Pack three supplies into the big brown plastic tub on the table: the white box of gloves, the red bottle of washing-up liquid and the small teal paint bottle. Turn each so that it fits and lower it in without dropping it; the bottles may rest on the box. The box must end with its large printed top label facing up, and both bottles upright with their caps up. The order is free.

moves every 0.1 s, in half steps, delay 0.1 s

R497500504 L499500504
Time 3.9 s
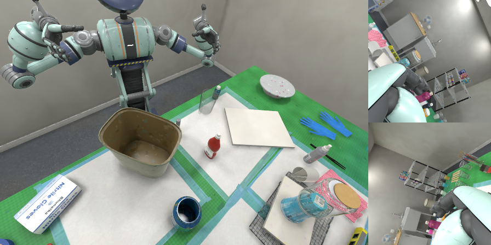C551 R409576394596489475479528406096t515488623i521606624m504606625r487607622e318636415 L529587440456497410412482544096t515512623i521394624m504394625r487393622e557653527

R497498504t500499499i500502499
Rt500492497i500509496m500505498r500503499
Rt498485492i500517490m500513493r500510495
Rt500481487i500522484m500520486r500515490
Rt500484488i500517488m500514489r500516488
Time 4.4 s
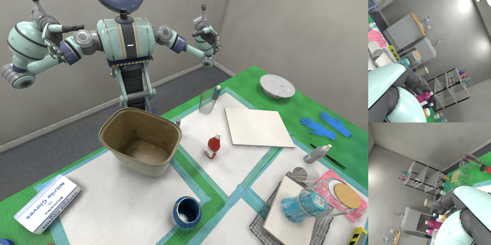C551 R409576394596489475479528406096t514477618i521616620m504615621r487613619e318636416 L529587440456497410412482544096t515512623i521394624m504394625r487393622e557653527

Rt501490491i500510490m500510491
Ri500504495m500506495r500508493
Rt500498497r500506495
hold
hold
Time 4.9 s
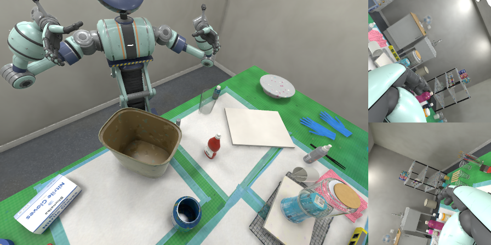C551 R409576394596489475479528406096t515463606i521630607m504630609r487630605e318636416 L529587440456497410412482544096t515512623i521394624m504394625r487393622e557653527

R500500502500498500500
R506502503502496500500
R510504503506492501500e513506492
R514508502508490501500e511506493
R518510503510488501500e509506493
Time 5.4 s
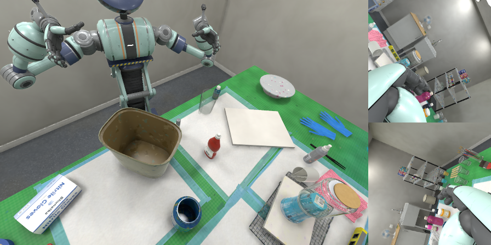C551 R411577394597490479483531406096t515463606i521630607m504630608r487631604e318636415 L529587440456497410412482544096t515512623i521394624m504394625r487393622e557653527

R522512503512484502500e509506493
R526514504514482500500e513506492
R530516504516480500500e514506490
R532516505518478499500e514506490
R532516505523476497500e514506490
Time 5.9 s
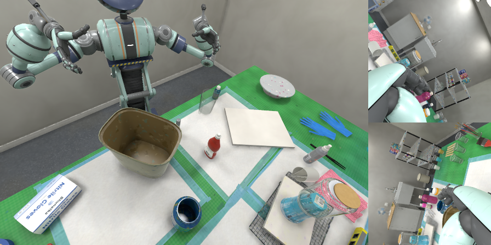C551 R419582394600493494497543410096t515463606i521630607m504630608r487631604e318635415 L529587440456497410412482544096t515512623i521394624m504394625r487393622e557653527

R532516505525474495500e514506490
R532516505527474494500e514506490
R532514505529474492500e516506488
R530510502532474488500e514504490
R529506498534476487500e516502488
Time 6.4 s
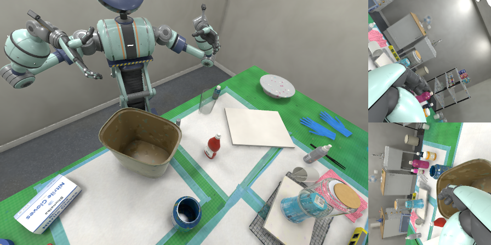C551 R428586396598486516521564426096t515463606i521630607m504630608r487631604e319635415 L529587440456497410412482544096t515512623i521394624m504394625r487393622e557653527

R525502492539478483500e518504486
R524498485541480480500e520506485
R520496475544484478500e520504485
R515494464546488476500e518504486
R511494451548492473500e518504486
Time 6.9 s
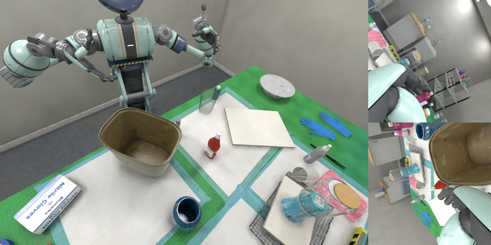C551 R435585391589462524545581462096t515463606i521630607m504630608r487631604e319634414 L529587440456497410412482544096t515512623i521394624m504394625r487393622e557653527

R507496436551498471500e518502486
R499500421553504471500e518504486
R493504406555510469500e518504486
R485514393557516470500e520502485
R476524382557520472500e523502483
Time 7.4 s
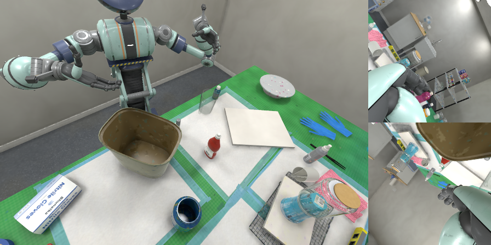C551 R436585368574433494567574501096t515463606i521630607m504630608r487631604e320632413 L529587440456497410412482544096t515512623i521394624m504394625r487393622e557653527

R469534374555524471500e525508483
R461546373554530473500e527508482
R454556372556534476500e525500481
R445566377556534478500e527500480
R440574382554534477500e529504480
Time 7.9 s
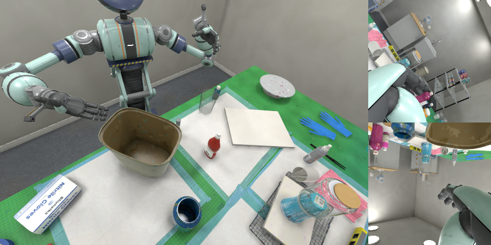C551 R426597330548435442585551514096t515463606i521630607m504630608r487631604e321632412 L529587440456497410412482544096t515512623i521394624m504394625r487393622e557653527

R439578392553536479500e534502477
R439586404553536481500e536502475
R439588417551534481500
R440590427549532481500e540500473
R442594439549532483500e540502475
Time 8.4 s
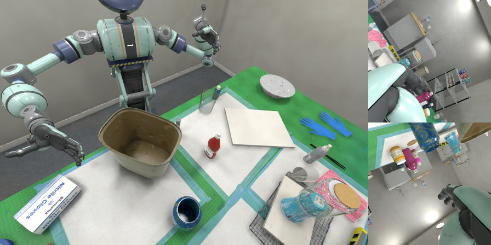C551 R408622300514468406596529504096t515463606i521630607m504630608r487631604e324632410 L529587440456497410412482544096t515512623i521394624m504394625r487393622e557653527

R444594452549530485500e540500475
R445594462548530487500e540498477
R447594474548528487500e540492475
R452592485546526486500e540494477
R452586493544526488500
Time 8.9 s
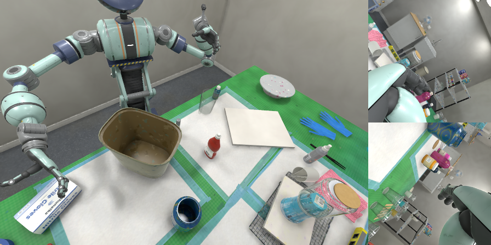C551 R392649287485513402598518487096t515463606i521630607m504630608r487631604e329632407 L529587440456497410412482544096t515512623i521394624m504394625r487393622e557653527

R459580502544526488500
R462574509542524488500
R466568513540522488500e543500480
R469560518538520487500e543496480
R475552523534518489500e541498480
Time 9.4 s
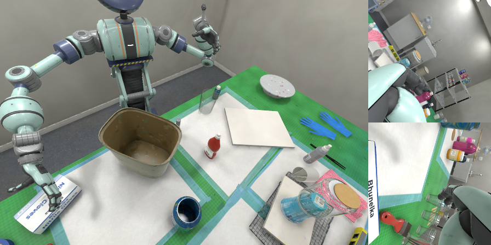C551 R380672287468552421595515472096t515463606i521630607m504630608r487631604e333630405 L529587440456497410412482544096t515512623i521394624m504394625r487393622e557653528

R478546525532516488500e541500482
R482538526532514488500e545500480
R486530526530514488500e545504480
R490526527526512488500e543510480
R492520527524512487500e541508484
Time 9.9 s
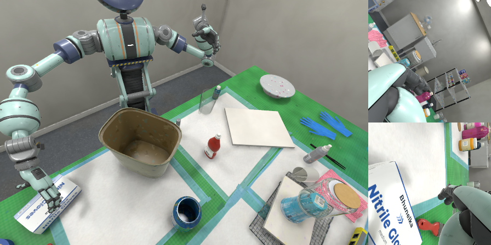C551 R375685293465576445592515463096t515463606i521630607m504630608r487631604e336628403 L529587440456497410412482544096t515512623i521394624m504394625r487393622e557653528

R494514525522510487500e543502482
R497510524520508489500
R497506522518508490500
R499504520516508490500e543512484
R499502518514506490500e542506486
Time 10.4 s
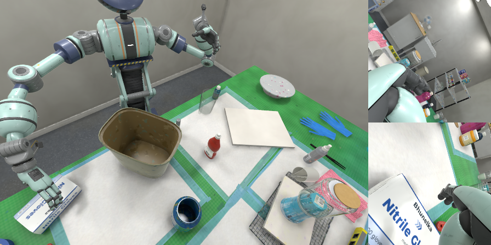C551 R374690298470588464590513458096t515463606i521630607m504630608r487631604e339627402 L529587440456497410412482544096t515512623i521394624m504394625r487393622e557653528

R502498516509504491500e541504484
R502496516507504493500
R502496514507504495500
R500498514507502495500
R500496512505502497500
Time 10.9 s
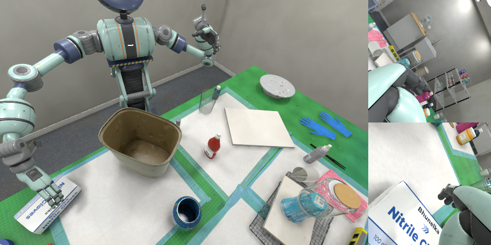C551 R374690301476593473589511456096t515463606i521630607m504630608r487631604e340625401 L529587440456497410412482544096t515512623i521394624m504394625r487393622e557653528

R499496510502502498500
hold
hold
R501496508500500500500
Rt500501501i500499501m500499501r500499501
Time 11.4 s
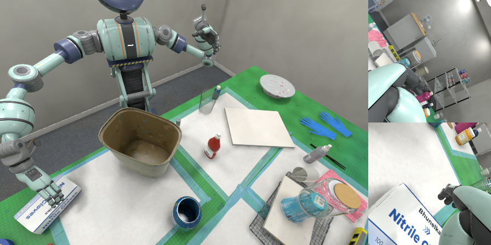C551 R374690301477594475589510455096t515463606i521630607m504630608r487631604e340626401 L529587440456497410412482544096t515512623i521394624m504394625r487393622e557653528

R501508506t500502501m500499500r500498502
R502526502t500505504i500497502m500498501
R504538501500498500500t500501501i500498501
R504544501t500502501i500498501
R499542506t500505503i500496502m500498501
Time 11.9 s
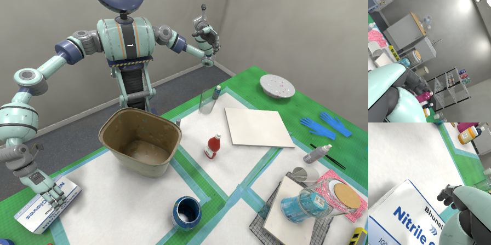C551 R375697300477594475589510456096t515466608i521627609m504628609r487629606e344629400 L529587440456497410412482544096t515512623i521394624m504394625r487393622e557653528

R494534511t500508505i500495503m500497501
R494518513
Rt500495497i500504498m500502500
hold
Rt500495497i500504498m500502500r500499501
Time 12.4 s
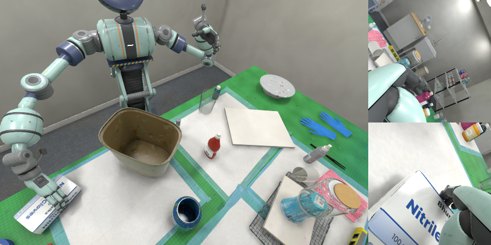C551 R375704300478594475589510456096t515470611i521626610m504627610r487629606e347635399 L529587440456497410412482544096t515512623i521394624m504394625r487393622e557653528

Rt500502503i500497503m500496503r500495504
Rt500507506i500493506m500493506r500492506
Rt500509507i500490508m500490508r500490508
Rt500509506i500501500m500489508r500490508
Rm500489507r500489507
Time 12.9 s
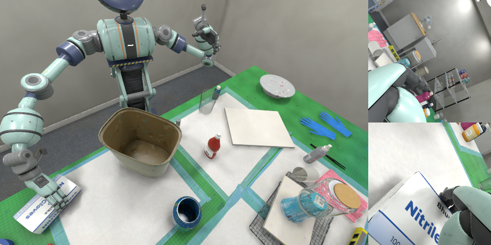C551 R375704300478594475589510456096t515475616i521622614m504620617r487620614e347635399 L530587440456497410412482544096t515512623i521394624m504394625r487393622e557653528

Rt500504502i500503497m500489506r500489506
Rt500503502m500500499r500498501
Rt500505503
Rt500505502i500494504m500495501r500500499
Rt501514503i500487506m500490503r500497501
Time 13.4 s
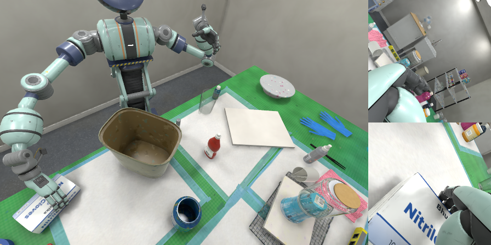C551 R375704300478594475589510456096t514482620i521625611m504615620r487613618e347635400 L529587440456497410412482544096t515512623i521394624m504394625r487393622e557653528

Rt502527505i500482508m500486504r500494502
Rt501527505i500485506
Rt500526504m501485503r501494502
Rt499527504i500490504
Rt498526504m501486503
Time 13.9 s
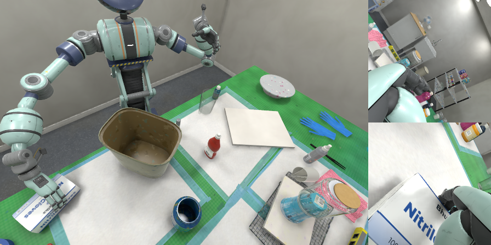C551 R375704300478594475589509456096t516487621i521613617m504611623r487610620e347635400 L529587440456497410412482544096t515512623i521394624m504394625r487393622e557653528

Rr500495502
Rt498527504
R500484512
R501466510t497527503r501494502
R507442511500506502500e524472487
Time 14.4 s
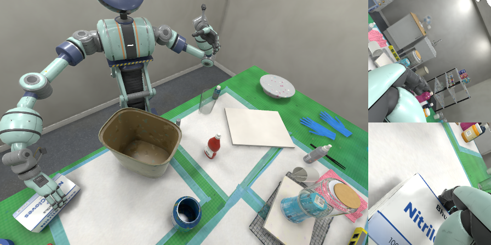C551 R375702300478594475589510456096t516487621i521613617m504611623r487610620e346634400 L529587440456497410412482544096t515512623i521394624m504394625r487393622e557653528

R514426516502512502500e515456494
R523408520502518502500e513446494
R529402524504524503500e517446496
R535390523502528500500e521442495
R533398525504530501500e533446493
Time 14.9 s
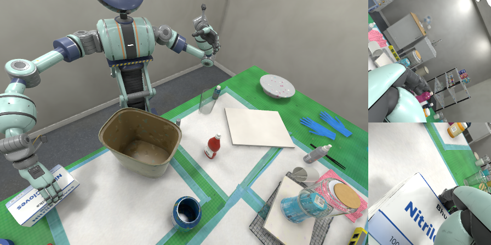C551 R380681303473594481581512443096t516489622i521615617m504612623r488611620e341619401 L529586440456497410412482544096t515512623i521394624m504394625r487393622e557653528

R533398525504528503500t496524502i501488504m500484502e544448492
R535394525504528503500e552448491
R536396527504528501500e556454490
R538400528504528501500e562456493
R542404530504528501500e570458492
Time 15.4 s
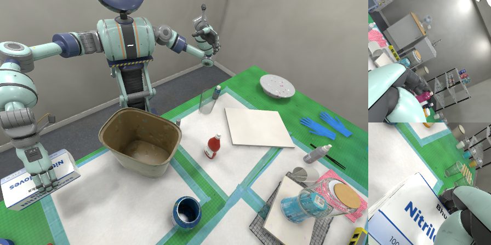C551 R389654309468594492563515424096t516489622i521614617m504612623r488611620e344602403 L529587440456497410412482544096t515512623i521394624m504394625r487393622e557653528

R550410535504530503500t495524502e578460493
R559420541506532503500e586466494
R568428546506532501500e594468493
R576444551504534503500e594484491
R581458556504534503500
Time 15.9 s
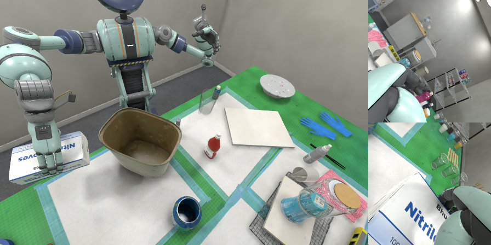C551 R405633319466594507537520409096t515489622i521614617m504612623r488611620e357587404 L529587440456497410412482544096t515512623i521394624m504394625r487393622e557653528

R585476559506532503500
R587486559506530501500
R586496561504528501500
R586502561504528503500
R586506563504528503500e610514508
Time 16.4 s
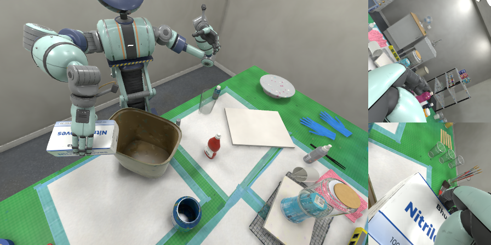C551 R429629335469593520509524403096t515489622i521614617m504612623r488611620e375583405 L530587440456497410412482544096t515512623i521394624m504394625r487393622e557653528

R584510562504526503500e612520510
R582510560504528503500e613532512
R584518560504528501500m500485502r500491502e619544513
R579520558504528501500e619550519
R571524557504526503500
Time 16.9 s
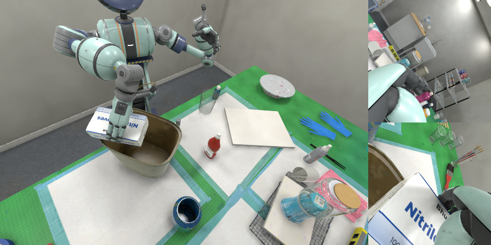C551 R453633350474591531483527405096t515489622i521614617m504612623r488611620e397584409 L529587440456497410412482544096t515512623i521394624m504394625r487393622e557653528

R556520548504522503500r501490503
R535514535502514500500e579562515
R515508522500508500500e551554509
Re537542507
R491500509
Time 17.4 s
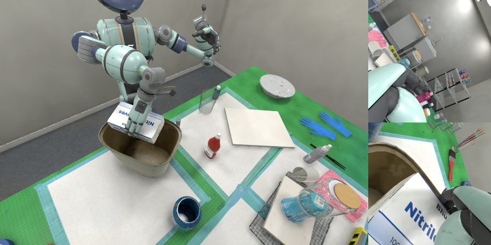C551 R466637358478590536468529410096t515489622i521614617m504612623r488611620e413592412 L530587440456497410412482544096t515512623i521394624m504394625r487393622e557653528

hold
hold
hold
hold
R490498511
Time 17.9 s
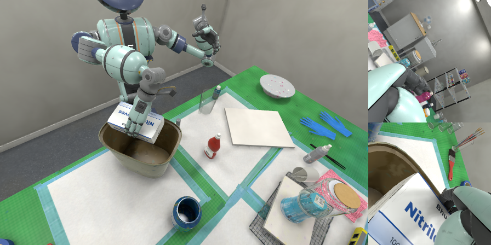C551 R465637358478590536468529410096t515489622i521614617m504612623r488611620e413592412 L530587440456497410412482544096t515512623i521394624m504394625r487393622e557653528

hold
hold
Rr500489503
hold
R493504509
R495520505
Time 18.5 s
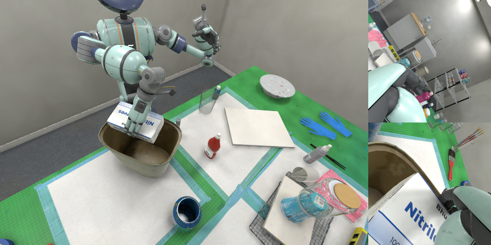C551 R465636359478590536468529410096t515489622i521614617m504612623r488611620e413592412 L529587440456497410412482544096t515512623i521394624m504394625r487393622e557653528

R498540502
R502564498e535576493
R502582498e534594487
R498592502e528590490
R495590503e525574497
